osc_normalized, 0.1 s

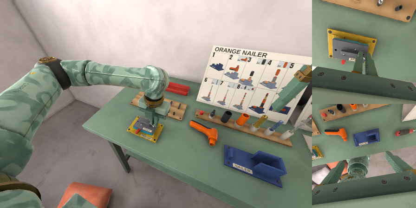R 469 -200 279, -1 -1 -100, 0 -100 1, 110. L 470 159 58, 0 0 -100, -3 -100 0, 8. Base. Head 24 43. Camera 200 33 449, 67 29 -69, 40 -92 0

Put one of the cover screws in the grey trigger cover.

[0.000, 0.000, 0.000, 0.000, 0.000, 0.000, -1.00, 0.000, 0.003, -0.015, 0.000, 0.000, 0.000, 0.89, 0.000, 0.000, 0.000, 0.000, 0.000]
